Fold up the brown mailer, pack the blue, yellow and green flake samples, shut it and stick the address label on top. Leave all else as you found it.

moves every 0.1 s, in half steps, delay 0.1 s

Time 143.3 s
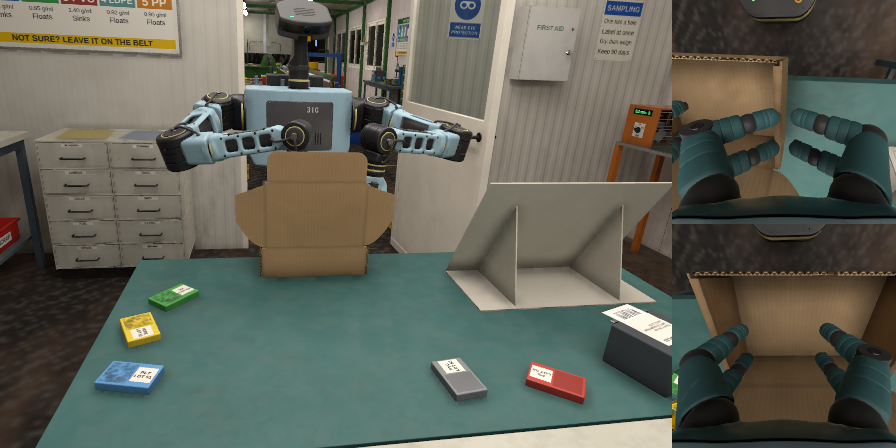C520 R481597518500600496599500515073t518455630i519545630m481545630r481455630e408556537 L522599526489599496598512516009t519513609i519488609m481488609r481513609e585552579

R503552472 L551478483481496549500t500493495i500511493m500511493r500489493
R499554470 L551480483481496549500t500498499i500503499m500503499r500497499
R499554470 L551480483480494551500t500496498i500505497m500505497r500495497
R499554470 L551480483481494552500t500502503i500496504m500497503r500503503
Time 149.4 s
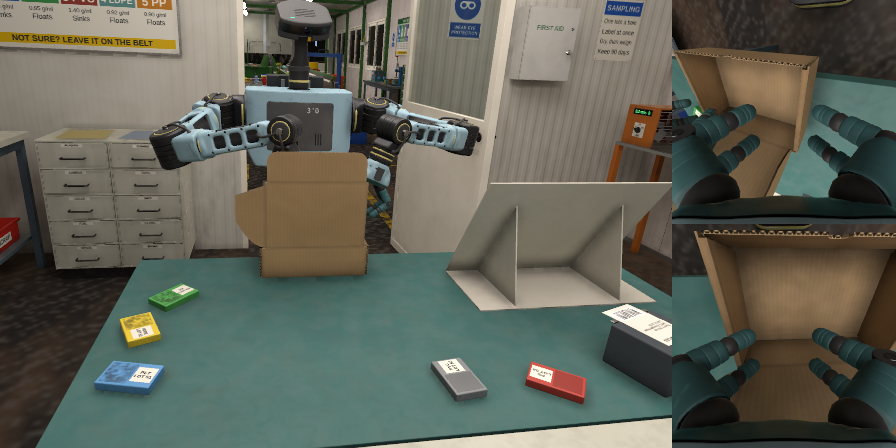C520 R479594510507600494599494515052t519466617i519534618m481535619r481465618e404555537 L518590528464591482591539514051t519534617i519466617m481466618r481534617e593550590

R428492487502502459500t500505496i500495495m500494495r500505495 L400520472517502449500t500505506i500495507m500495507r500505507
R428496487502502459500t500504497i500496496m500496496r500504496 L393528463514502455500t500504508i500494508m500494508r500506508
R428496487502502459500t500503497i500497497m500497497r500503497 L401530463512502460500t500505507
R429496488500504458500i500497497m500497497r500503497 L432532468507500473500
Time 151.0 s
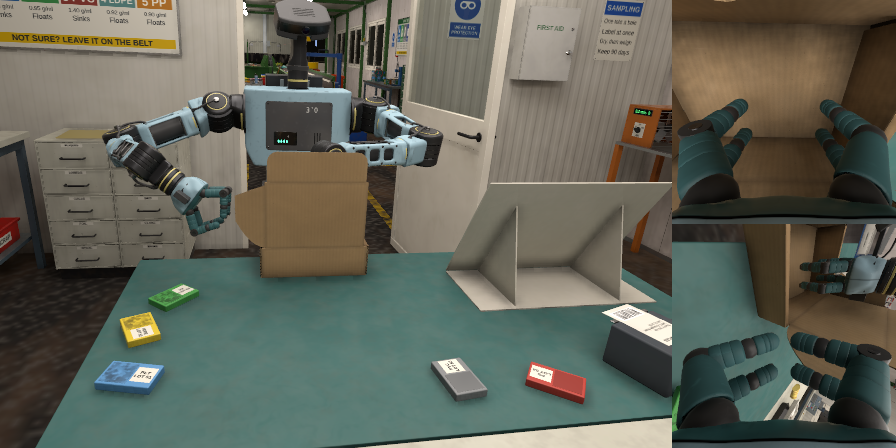C520 R444589498581559494559420509009t519488609i519514609m481514609r481486609e361561567 L500608514501600495599500515074t519545631i519455631m481454631r481545631e562553561

R530498454503502469500t500502499i500496498m500496498r500504498 L506534483
R540498472502502479500t500501500i500498500m500498500r500502500 L506534486
R551496492t500503499i500496498m500496498r500504498 L506534489
R558498505t500500501i500500501m500500501r500500501 L504534496
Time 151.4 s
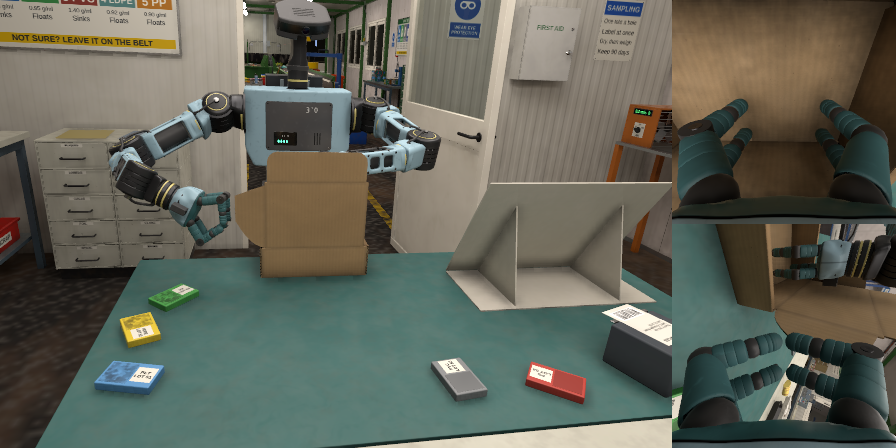C520 R449589489590542495543410507001t519491608i519509608m481510608r481491608e367567563 L500614511501600495599500515074t519545631i519455631m481454631r481545631e561555561

R556498515t500499501m500500501 L504532499
R542498537 L501524501
R524500558
R515500575e459484541
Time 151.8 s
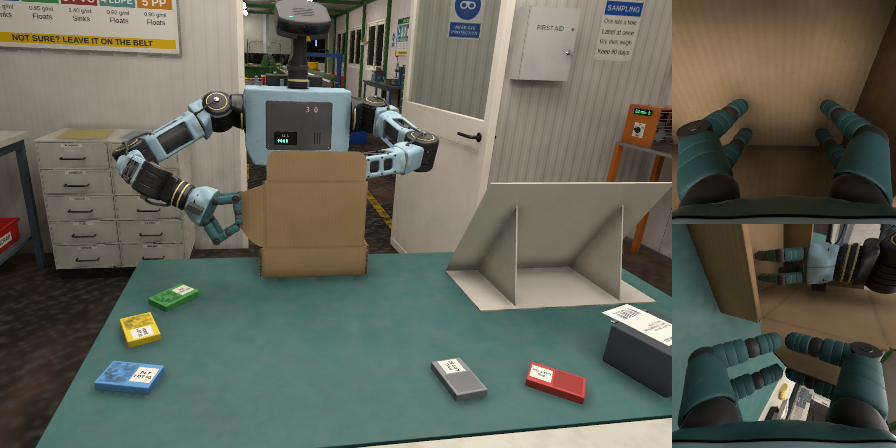C520 R456589492591541494542409507001t519491609i519509609m481509609r481491609e370569562 L501616511501600495599500515074t519546630i519455630m481454631r481545631e560556561

R518500581e457480542
R532500578 L504524501t500499501
R549500570 Li500499501
R566500556m500502501
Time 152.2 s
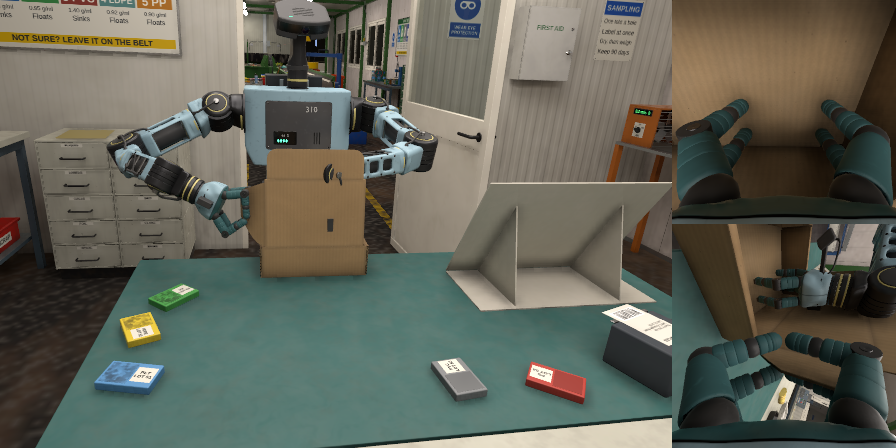C520 R458589502591541493542409507002t519491609i519509609m481508608r481491609e364567568 L500616511500600496599500515074t519546630i519456630m481454631r481545631e559556561

R578498539 Lt500498502i500499502
R583498516
R585498495m500504503
R579500472m500504503 Lt500498501
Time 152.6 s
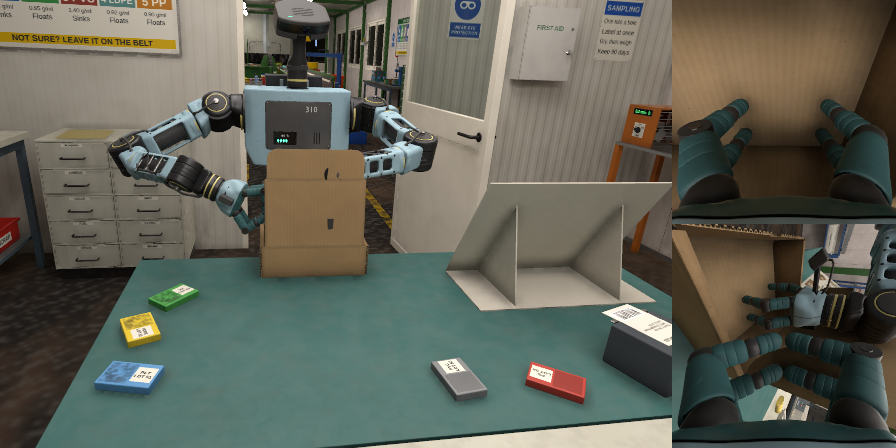C520 R468589509591541494542409507002t519491609i519509609m481507607r481491609e365568567 L500616511501600496599500515074t519546631i519455631m481454631r481545631e559556561

R571500455 Li500499501
R554500449m500504503
R539500451m500503503
R524500459 Li500499501
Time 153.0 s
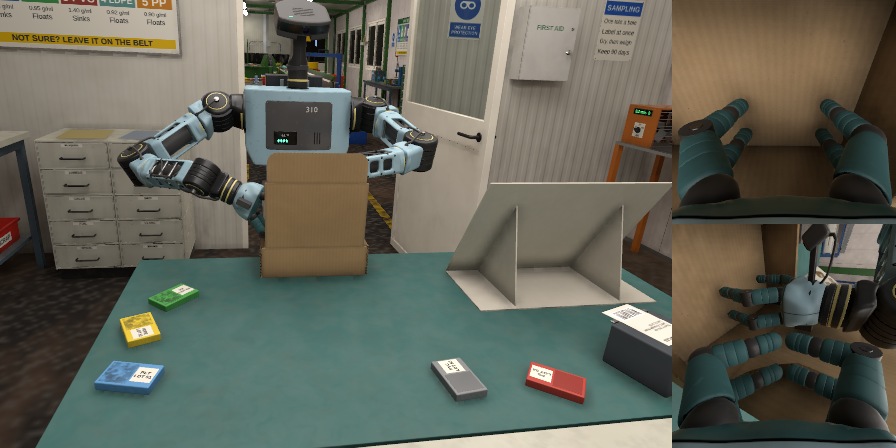C520 R480589503591541495541409507002t519491609i519509609m481510609r481491609e374572559 L501616511501600497599500515074t519545631i519455631m481454631r481545631e559556561

R513500470
R494500503m500500501e489490503 Lt499498501
R476500535m500498499
R461500561m500498498
